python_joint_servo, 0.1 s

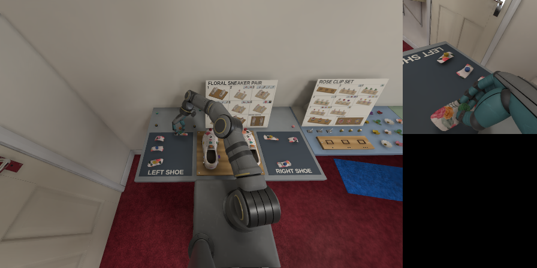R joints -9 77 38 41 1 80 -70, 473 286 875, -38 -14 -91, -19 98 -7, 10, tips 13 26 104, 20 49 105, 5 50 105. Torso joints 576. Base. Head 0 56. Camera 11 160 1536, 56 0 -83, 0 -100 0
arm.servo_j([-0.149, 1.346, 0.659, 0.717, 0.012, 1.388, -1.215])
arm.gripper.move(0.010)
arm.move_thumb(0.013, 0.026, 0.104)
arm.move_index(0.020, 0.049, 0.105)
arm.move_middle(0.005, 0.050, 0.105)
torso.move(0.576)
base.move(0.000, 0.000, 0.000)
head.move(0.001, 0.978)

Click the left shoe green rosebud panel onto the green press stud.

arm.servo_j([-0.097, 1.227, 0.600, 0.796, 0.105, 1.439, -0.748])
arm.gripper.move(0.000)
arm.move_thumb(0.014, 0.038, 0.100)
arm.move_index(0.019, 0.043, 0.103)
arm.move_middle(0.005, 0.045, 0.102)
